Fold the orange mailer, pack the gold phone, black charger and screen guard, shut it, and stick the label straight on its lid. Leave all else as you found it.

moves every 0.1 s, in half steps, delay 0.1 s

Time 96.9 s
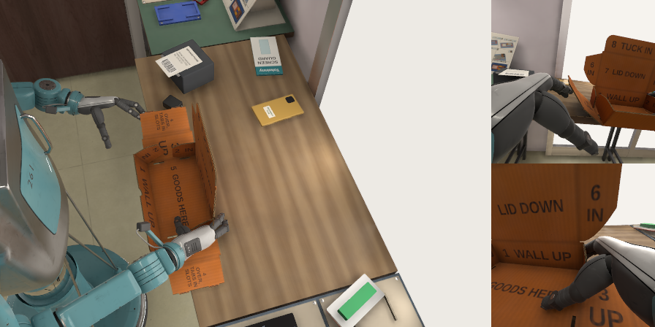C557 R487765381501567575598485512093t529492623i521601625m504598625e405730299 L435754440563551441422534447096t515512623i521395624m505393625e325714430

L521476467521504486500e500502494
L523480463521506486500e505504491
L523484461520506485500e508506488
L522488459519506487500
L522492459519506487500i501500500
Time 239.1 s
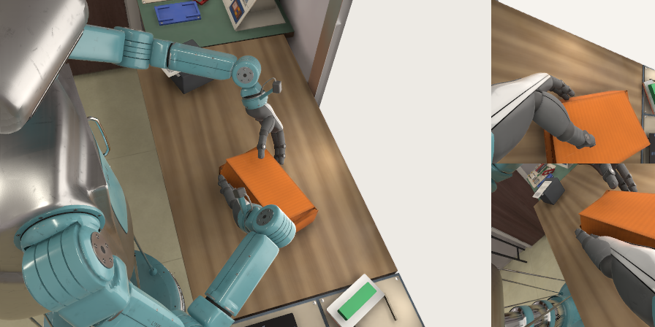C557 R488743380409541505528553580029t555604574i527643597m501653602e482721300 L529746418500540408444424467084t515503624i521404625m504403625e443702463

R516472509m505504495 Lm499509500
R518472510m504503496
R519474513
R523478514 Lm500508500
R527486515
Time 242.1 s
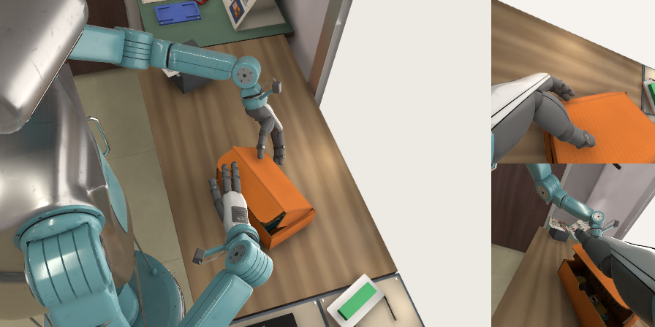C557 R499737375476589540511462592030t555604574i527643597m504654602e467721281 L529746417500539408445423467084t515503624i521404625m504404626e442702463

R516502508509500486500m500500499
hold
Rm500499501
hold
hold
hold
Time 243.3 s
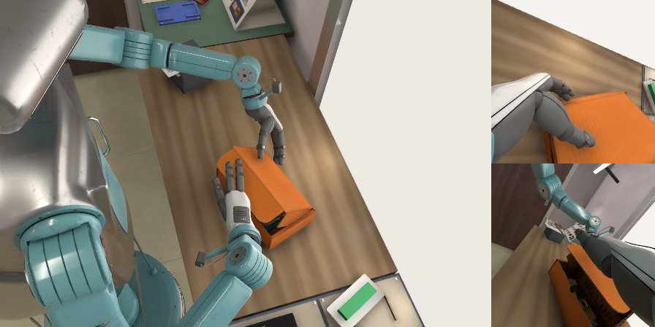C557 R502738377484588544507456590029t555604574i527643597m504653602e466722281 L529746417500539408445423467084t515503624i521404625m504404626e442702463

R496542482500490500500 L504500476500484500500
R495546484500492500500 L501500479503488499500
R497540491500496500500
R497536495 L498502499501500496500m500501500
R499532497 L498502499501500496500
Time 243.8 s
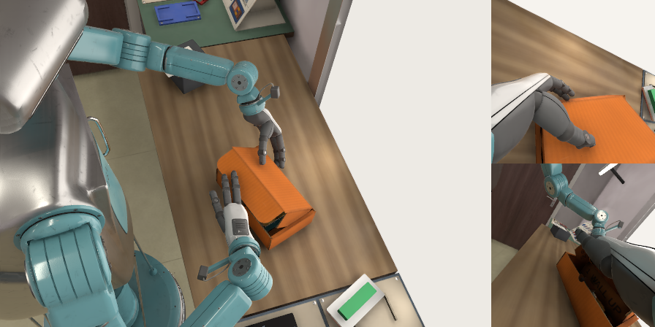C557 R501747373482588544502456590029t555604574i527643597m505653602e464722280 L530746414507541409446424462084t515503624i521404625m504403625e441703463

R504530501 L499500497503500497500
R506530506 L499500497503500497500
R513528511 L498502499501500496500
R517524512 L498502499501500496500
R523518514m497499501 L498502499503500497500m500502499
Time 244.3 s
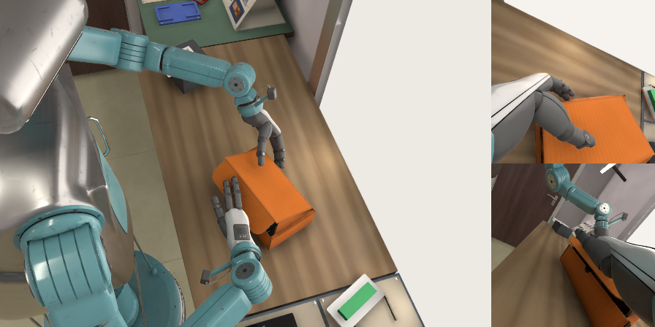C557 R503755375482588544502455590030t555604574i527643597m507654601e463723282 L529746414509542410444427461084t515503624i521404625m504403625e439704464

R523516514m495499501 L499502497503500497500
R514522509m495499501 L495504496504500493500m499504500
R504528501 L493504496507500492500m498505501
R497524497m493498502 L492506493508500490500m498507501
R497518497m491498502 L492508493508500490500
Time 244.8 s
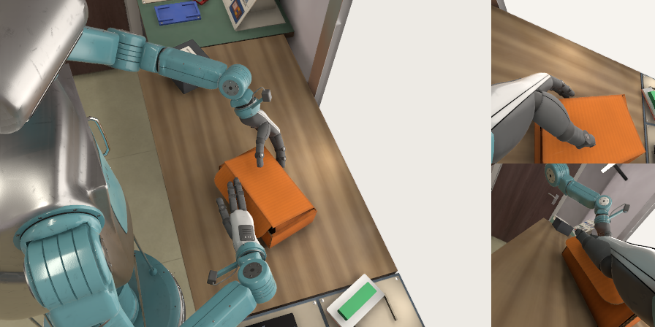C557 R505761376482588544500455589030t555604574i527643597m511654601e465724286 L529746414512546412439434457086t515503624i521404625m505400625e437705465

R497514497 L492508493508500490500m498508501
R497512495m490498502 L492506493508500490500m497508501
R497508495m490498502 L492508493508500490500m497508501e487502506
R497502495m489498502 L492508493508500490500m498508501
R497500495m489498502e490502499 L494508494508502490500
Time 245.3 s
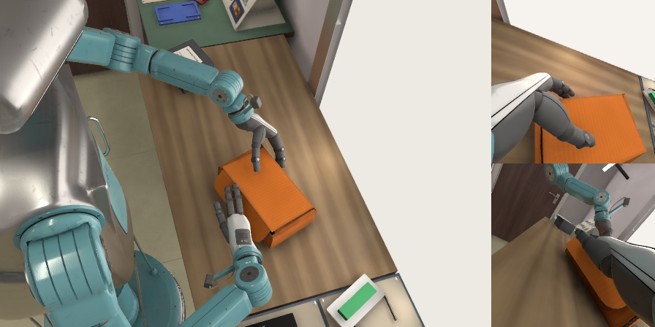C557 R504763375482588544500455589029t555604574i527643597m507652603e463724286 L528748413518551416432445452084t515503624i521404625m504403625e434707466

R497500495m489498502 L494508494508500490500m499507500
R499500497m490499501 L493506496
Rm492500500
Rm493501498 L497504497499500502500
Rm494502497
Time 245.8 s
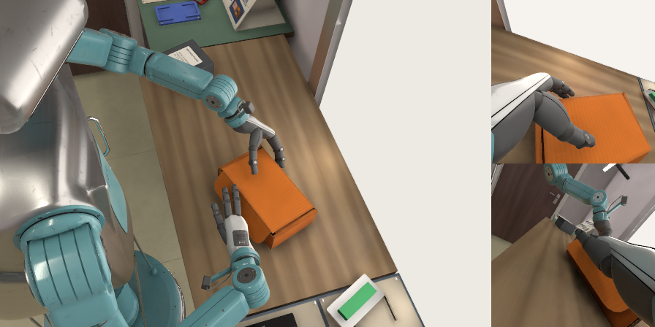C557 R503763375482588544500455589028t555604574i527643597m502651604e462724285 L527749413521554418428452449084t515503624i521404625m504404625e431708466

R501498498497504503500
R488492492491502516500m496502498
R473486485485500527500 Lm499501500
R468484481481500532500m502499501 Lm500499500
R466482480481498532500m503498503 Lm500498500
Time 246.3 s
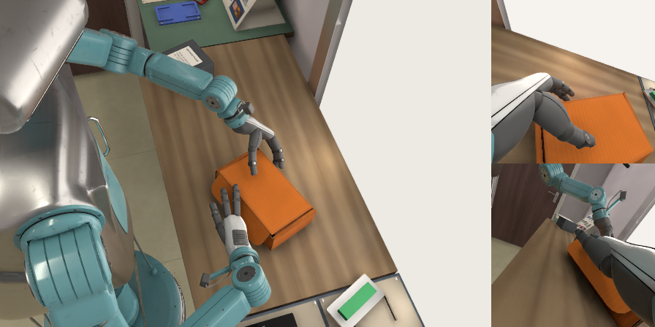C557 R499761372471588538507462592031t555604574i527643597m497656599e463724284 L527749412521554418429451450081t515503624i521404625m503409625e431708466

R467480485481500532500m504498503 Lm501498500
R473478487481502532500m501499502 Lm501497500
R478474491479504531500m501500500 Lm501497500
R481474494477506530500m502500500
R482474498476508528500m503499501 Lm500498500
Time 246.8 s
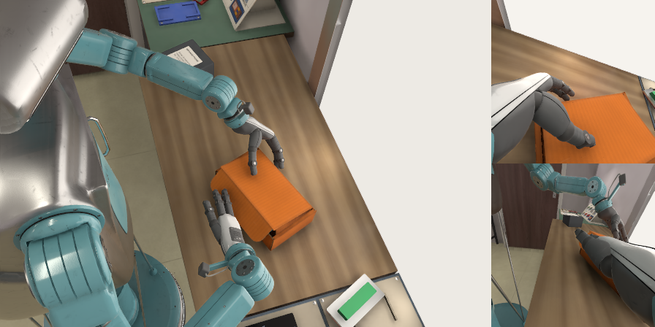C557 R491755368447582523516483597030t555604574i527643597m501654602e466721281 L527749412521554418429451450083t515503624i521404625m504405625e431708466

R483472501475508525500m503500500 Lm500499500
R485472501475508525500
R489472503475508525500
R491472503474508527500m500502497
R490470505476508528500
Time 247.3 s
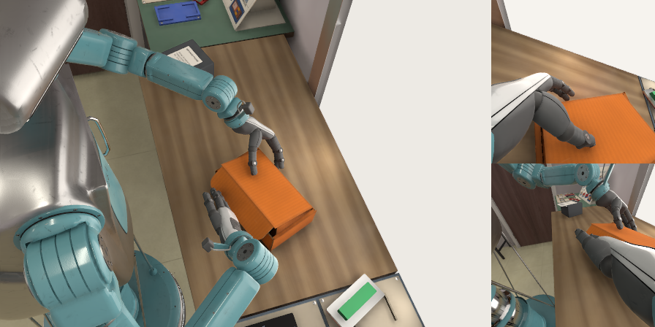C557 R486747368430571510524510596029t555604574i527643597m505652604e472720282 L527749412521554418429451450084t515503624i521404625m504404625e431708466

R491472508477510526500m500502496
R493472508475510525500m500502495
R495474509475508525500 L503498503497500503500
R497474509477508526500m499502495 L506496506496500507500
R499474510477508526500e519500532 L508496507495500509500
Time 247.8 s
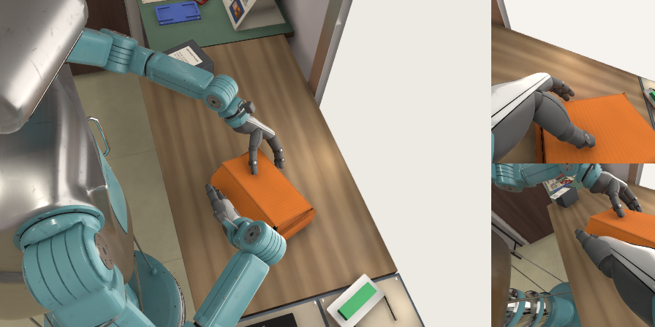C557 R483739369416554502526538589029t555604574i527643597m505652602e478720287 L527749413520553418430449450084t515503624i521404625m504404625e431708466

R502476513477508524500m499504495 L505496504493500508500
R510486516484506516500m499504495 L501498503496500507500
R520494517m500502497
R526498517 L502500501496500505500
R526500517m500499502 L503498503492500510500
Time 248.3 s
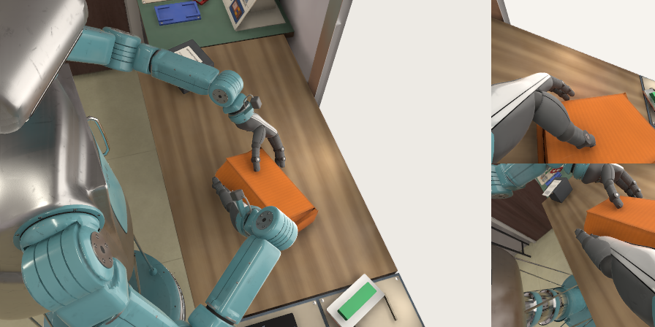C557 R486735373409541500524553581030t555604574i527643597m504655598e483719295 L528748413517551416433443452084t516503624i521404625m504404625e434706466

R525500519503502499500m500498504 L503498503492500510500
R523500520501504498500 L504498501493500508500
R520500521501508498500m500501500 L502498501496500507500
R520500521500510500500m500501500 L502498501498500506500
R518500521500510500500m500502498 Lm500502500
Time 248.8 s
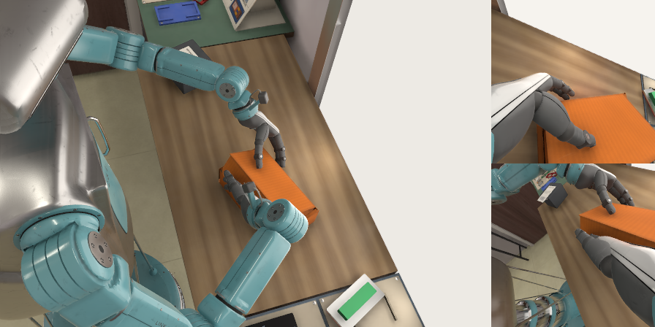C557 R491735378409541503527553581028t555604574i527643597m504651604e487718300 L529747414513547413438436456085t516503624i521404625m504402625e436705465

R515500518501508498500
R511500512503506499500m501503496
R505498504m502505495 Lm500503500
R502498501m502506494 Lt498499500
hold
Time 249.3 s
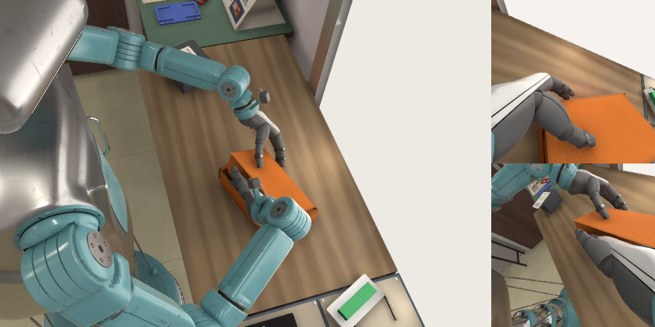C557 R494735381409541508530553579028t555604574i527643597m504651605e488718302 L529747414513547413438435456085t516503624i521404625m504402625e437705465

hold
Rm501502497 Lm499503500
hold
R505498497m502503496 L501502496503498497500t498499501m499504501
R506498496501502498500m502506493 L502504494505498491500t498499501
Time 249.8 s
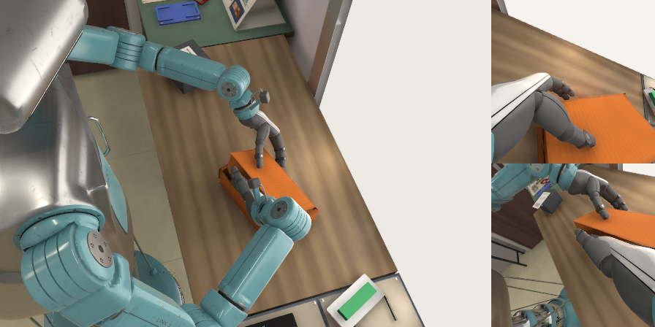C557 R494735381409541508530553579028t555604574i527643597m504651605e488718302 L529747414513547413438435456085t516503624i521404625m504403625e437705465

Rm501506492 L500506494508498490500
Rm501506492 L496506494508498490500m500503500
R501498498 L493506496508500490500
R499498497m501505494 L494506494508500488500t499498500i500503500m501501499
R497498495 L496508494510500489500t499495501i500506501m500502500
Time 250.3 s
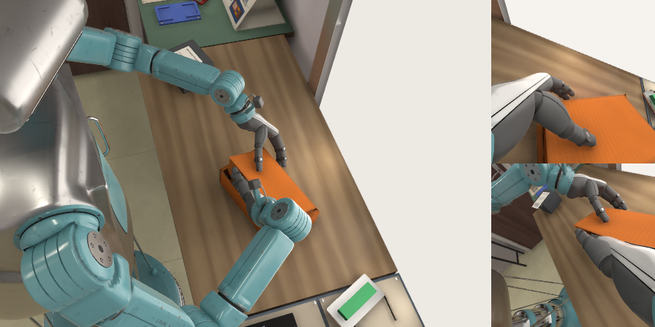C557 R494734380409541508531553579029t555604574i527643597m504653602e488718301 L529748413519551416433444451084t517503625i521404625m504405626e434706465

R496500494 L496508494508500488500i500505501m500501500
R496500494 L496506494508500490500t498497500m500502500
R495500496 L495506496507500492500m500502500
R497500497
R499500497
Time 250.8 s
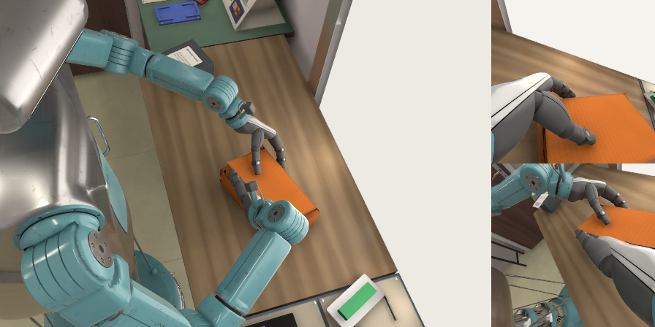C557 R493734379409541508531553579030t555604574i527643597m504655599e487718300 L529749413523554419428453448079t517501625i521409626m505404625e431708465

Rm501502498 Lt498500500i500499500
Rm501501499 Lt498501500m500501500
R499500496501500498500m501500500 Li500498500
R492504479508494490500 L501504498503500497500t498502499
R485508457515488482500m500499501 L503504499504502493500
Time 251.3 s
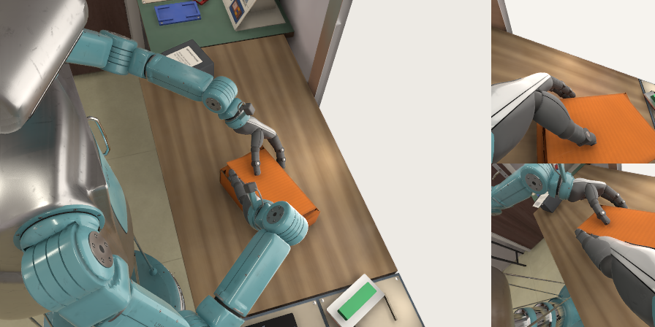C557 R492734378410542508532552580031t555604574i527643597m506656599e486718299 L528749413523555420428454448081t517502625i521408626m505404625e431708465

R490512442518486477500m499498502 L501504498508502490500t498499500i500498500
R502512437521486473500m499498503 L499506497511500487500t498500500i500496499m499499500
R514512437522484471500 L497508497512498483500
R525512439520484471500 L495508496512500483500t498500500m500499500
R532514441520484471500m499499500 L495508496512500483500
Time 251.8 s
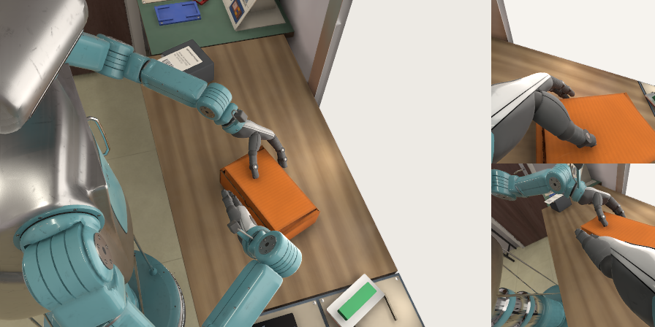C557 R493738363421562506530529591030t555604574i527643597m505654602e480717284 L528751412530558424424467445084t516503625i521404625m504404625e429711464

R536514442520484471500m499499500 L497508497512500483500t497500500
R539514446520486471500 L497510497512500483500
R544514451518486470500 L497510497512500483500e482516490
R553514461517484468500 L497508497512500483500e483516488
R561516468515484467500 L497510497511500487500t496499499e484516486
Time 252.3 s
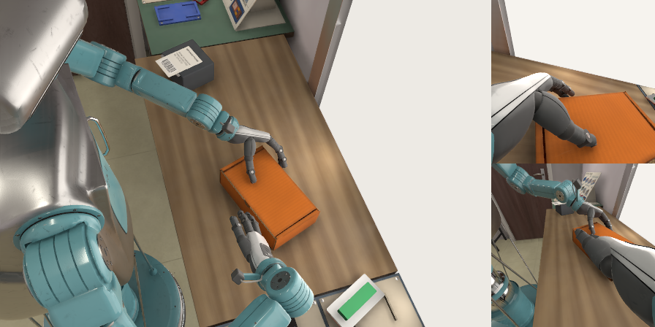C557 R504742349440579510522504598029t555604574i527643597m504653602e477713274 L528752412539560430420485442085t518504625i521404625m504404625e424715461

R570516475511486466500 L497512497507500492500e488512485
R576516481510488463500 L499510497503500499500t491497499e496504492
R581516485510488463500 L506500502494498511500t490497500e515490507
R582516487510486463500 L511486506487498521500t489497500
R582514487510486463500 L513472511483500526500t490497500
